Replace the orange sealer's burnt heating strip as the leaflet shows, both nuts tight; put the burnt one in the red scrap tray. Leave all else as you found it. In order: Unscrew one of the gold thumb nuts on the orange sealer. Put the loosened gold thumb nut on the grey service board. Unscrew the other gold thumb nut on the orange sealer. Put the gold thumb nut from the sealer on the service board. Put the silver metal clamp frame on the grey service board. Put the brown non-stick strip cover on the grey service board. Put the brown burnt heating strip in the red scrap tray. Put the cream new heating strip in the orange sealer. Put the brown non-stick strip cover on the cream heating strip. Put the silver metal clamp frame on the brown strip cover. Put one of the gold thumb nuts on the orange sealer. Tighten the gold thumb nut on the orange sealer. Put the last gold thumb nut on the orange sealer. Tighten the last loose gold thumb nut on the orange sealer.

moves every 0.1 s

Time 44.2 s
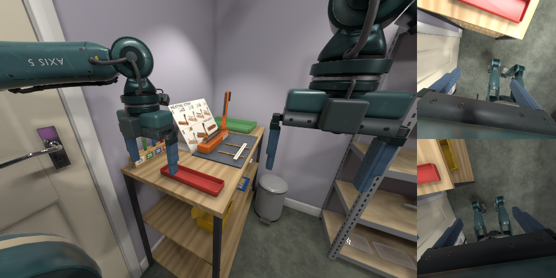C523 R540536297500600499591500458110e594493245 L467546319499600500590500457110e398501290 E526523

hold
B500499501
B500498503
B501496507
B501494510
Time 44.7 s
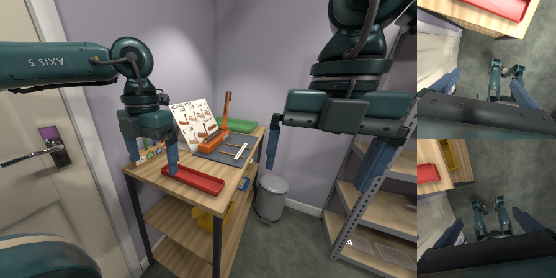C523 R540536297500600499591500458110e594493245 L467546319499600500590500457110e398501290 E526523

B501492514
B501489517
B502487520
B502485523
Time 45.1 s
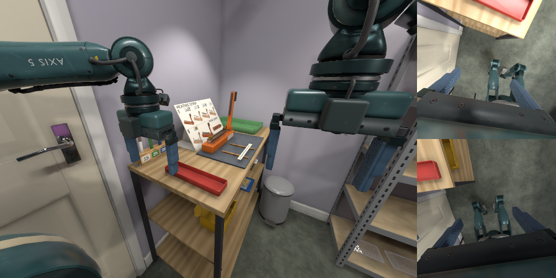C523 R540536297500600499591500458110e594493245 L467546319499600500590500457110e398501290 E526523

B502484527
B503482530
B503480533
B504478536
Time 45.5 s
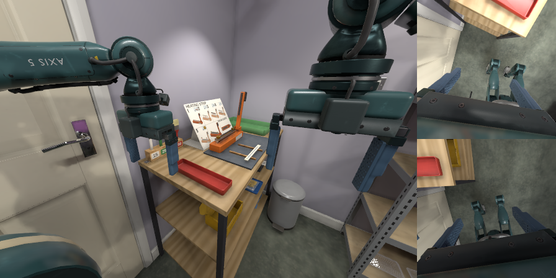C523 R540536297500600499591500458110e594493245 L467546319499600500590500457110e398501290 E526523

B504477538
B504475541
B504473544
B505471547
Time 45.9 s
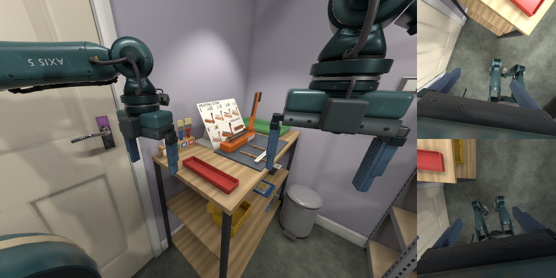C523 R540536297500600499591500458110e594493245 L467546319500600500590500457110e398501290 E526523

B505470548
B505469550
B505468553
B506466556
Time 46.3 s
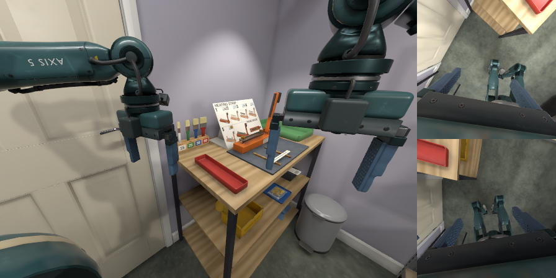C523 R540536297500600499591500458110e594493245 L467546319500600500590500457110e398501290 E526523

B506465558
B506464558
B507464559
B507463561
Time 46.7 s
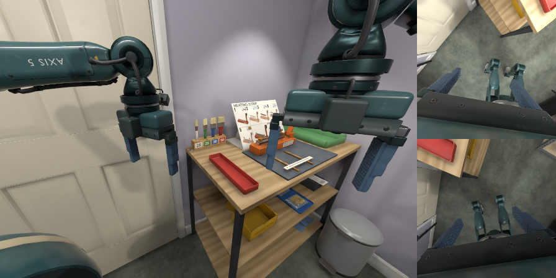C523 R540536297500600499591500458110e594493246 L467546319500600500590500457110e398501291 E526523

B507462563
B507461565
B507461564
B507460565
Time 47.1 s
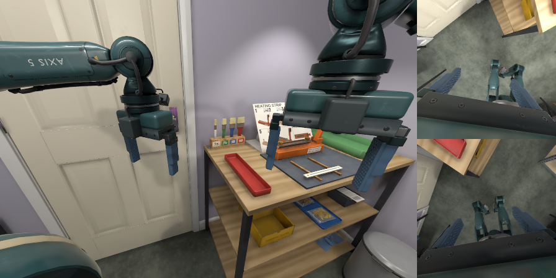C523 R540536297500600499591500458110e594493245 L467546319500600500590500457110e398501290 E526523

B507459566
B507460566
B508460565
B508459567
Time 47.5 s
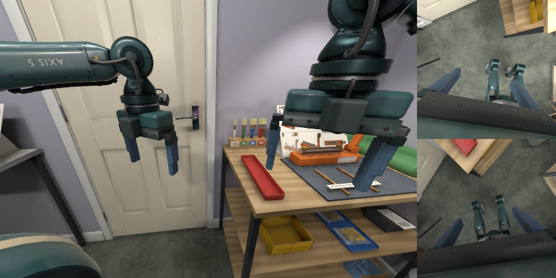C523 R540536297500600499591500458110e594493245 L467546319500600500590500457110e398501290 E526523

B507460566
B507460566
B507461565
B508460565
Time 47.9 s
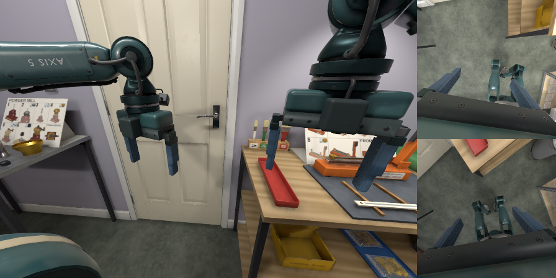C523 R540536297500600499591500458110e594493245 L467546319500600500590500457110e398501290 E526523

B507461563
B507462562
B507463561
B507463561
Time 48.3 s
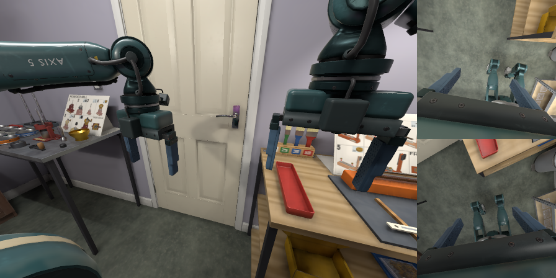C523 R540536297500600499591500458110e594493245 L467546319500600500590500457110e398501290 E526523

B506464558
B505466556
B505467554
B506468552
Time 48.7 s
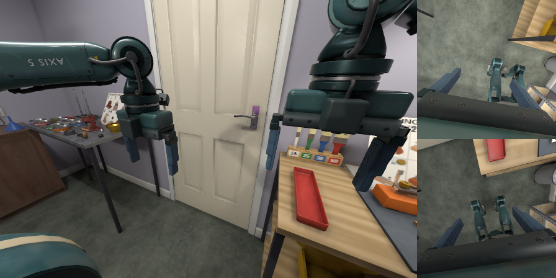C523 R540536297500600499591500458110e594493245 L467546319500600500590500457110e398501290 E526523

B506469550
B505471549
B504472546
B504474543
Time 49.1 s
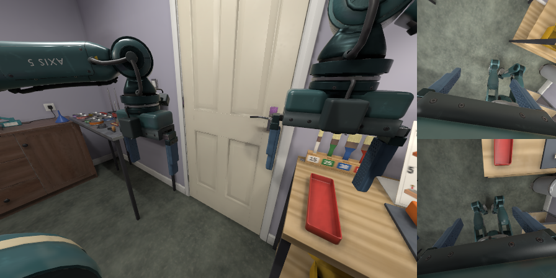C523 R540536297500600499591500458110e594493245 L467546319500600500590500457110e398501290 E526523

B504475541
B504477538
B503478535
B503480532
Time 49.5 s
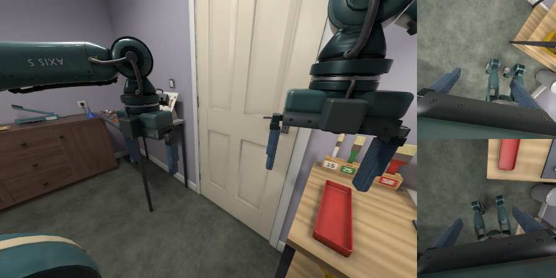C523 R540536297500600499591500458110e594493245 L467546319499600500590500457110e398501290 E526523

B503482529
B502484526
B502486523
B502488520
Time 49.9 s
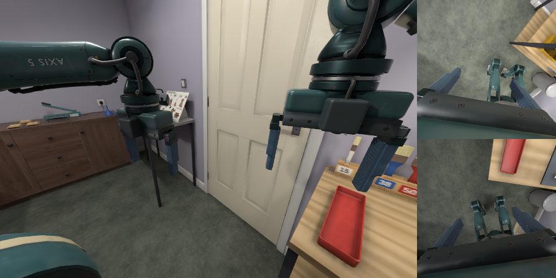C523 R540536297500600499591500458110e594493245 L467546319499600500590500457110e398501291 E526523

B501490516
B501492513
B501494509
B501496506
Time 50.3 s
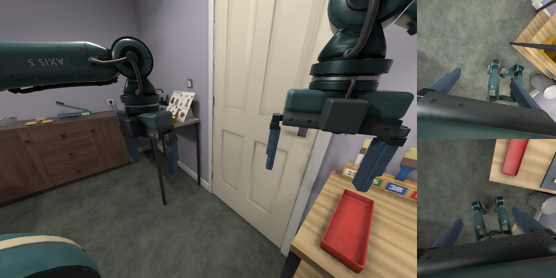C523 R540536297500600499591500458110e594493245 L467546319499600500590500457110e398501291 E526523

hold
hold
hold
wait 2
E488501
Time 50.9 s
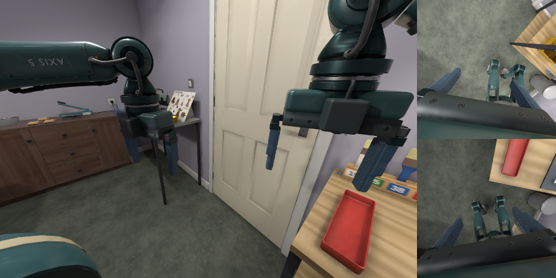C523 R540536297500600499591500458110e594493245 L467546319499600500590500457110e398501290 E526523

E464504
E432507
E400510
E373513
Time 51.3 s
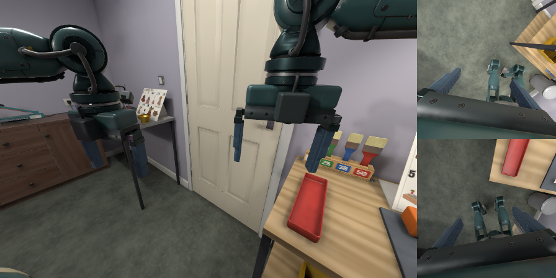C524 R522535304500600499598500480110e587493267 L446546309499600500598500479110e386500265 E512524

E357514
E353515
E361514
E380512
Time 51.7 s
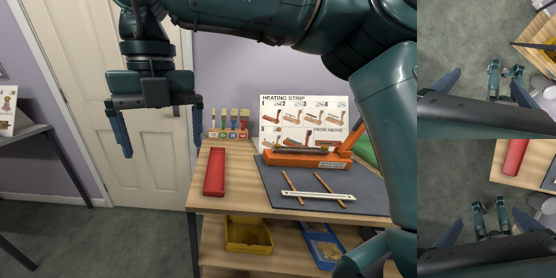C528 R473534303500600500591500540110e548491310 L409544263500600499592500539110e385499193 E477527

E408509
E444506
hold
hold
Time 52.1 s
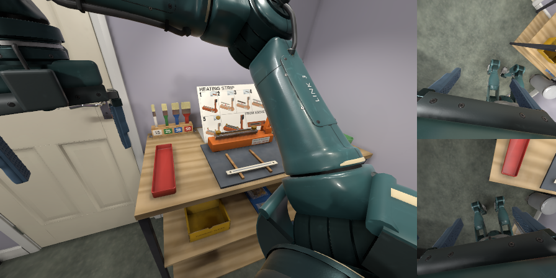C530 R451533291501600500574500567110e519490321 L402543233500600499575500566110e402498159 E458529

hold
hold
hold
hold
R504502507500510500497
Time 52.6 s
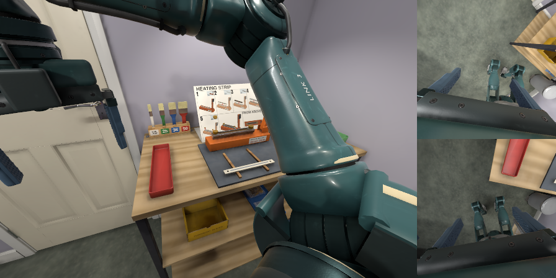C530 R450533291501600500575500567110e518490322 L402543232500600499574500567110e403498158 E458529

R509505516500522500492
R515507526500534500500
R518509533500543500494e530498506
R520510537500549501500e533498504
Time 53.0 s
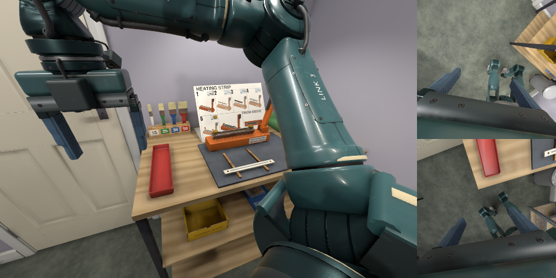C530 R457537303500600500598500518096e527490324 L402544232500600499574500567110e403498158 E458529

R522511540500553501494e533500504
R523512540500554500500e531501503
R522512539500553500494e527501501
R522511539500553500500e525504503
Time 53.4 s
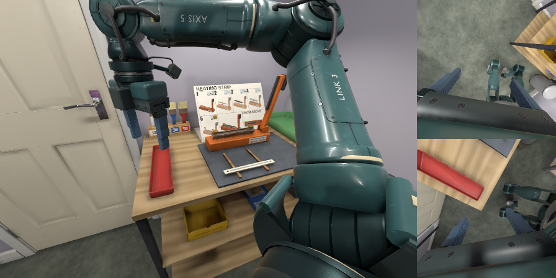C530 R466542321500600500581500441084e541491326 L402543232500600499574500567110e402498158 E458529

R522510540500553500494e523511508
R522511540500553500500e521516511
R522512540500553500494e519518512
R522512540500554499500e518519512
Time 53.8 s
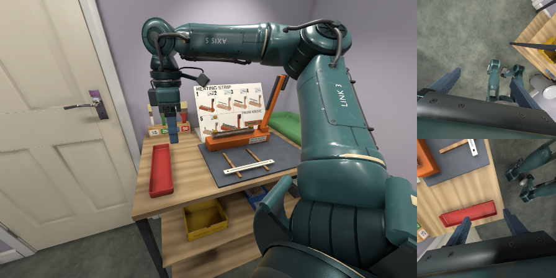C530 R476547338500600500514500401072e550497330 L402544232500600499574500567110e402498158 E458529

R522512540500553499494e516518510
R522512540500553500500e515519509
R522511539500553500494e514517507
R522511540500554500500e512514505
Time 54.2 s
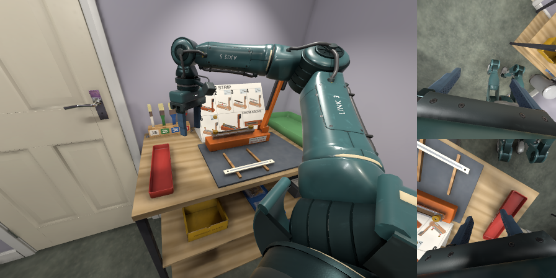C530 R485551356500600500438500421060e557505334 L402544232500600499574500567110e402498158 E458529

R522511540500554499495e509515506
R522511540500553499500e507515506
R522511539500552500494e506515506
R522512539500553500500
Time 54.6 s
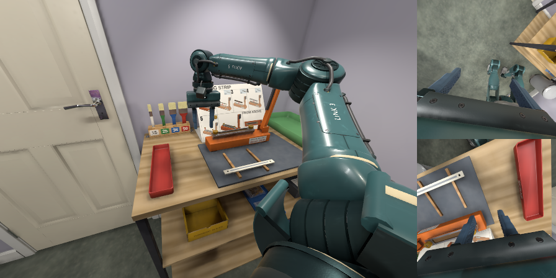C530 R495556373500600499401500490049e560511337 L402544232500600499574500567110e402498158 E458529

R522511540500554500494e501513506
R522511539501552499500
R522512538500550499497
R517513530500541499500
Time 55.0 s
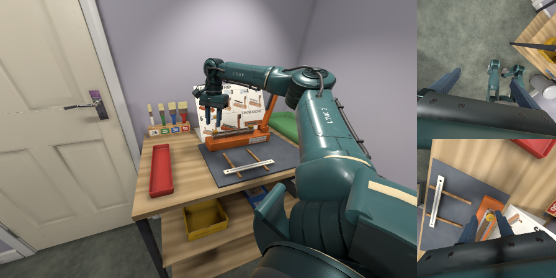C530 R504561390500600499421501561040e560516339 L402544232500600499574500567110e402498158 E458529

R511514521501528500500e498511505
R506514511501515500500
R502513503
R499508500
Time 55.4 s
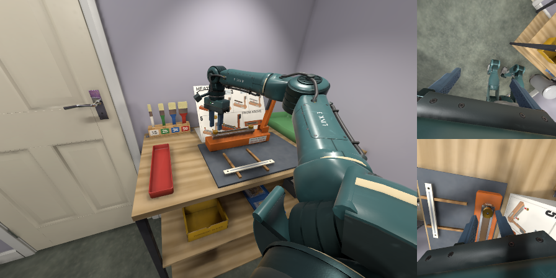C530 R506567394500600500434500575040e559519340 L402544232500600499574500567110e402498158 E458529

hold
R500501500
hold
hold
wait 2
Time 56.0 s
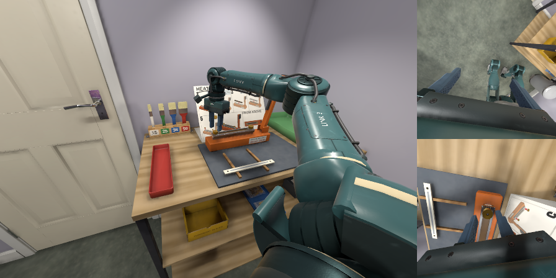C530 R506568394500600500434500575040e560520340 L402544232500600499574500567110e402498158 E458529

R500506501500500500495
R500512502500501500493
R500514502
R500512501
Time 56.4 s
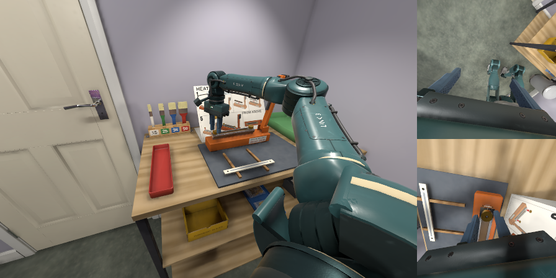C530 R506572394500600500435500576033e560521341 L402544232500600499574500567110e402498158 E458529

R500507500
hold
hold
R500500500500500500467
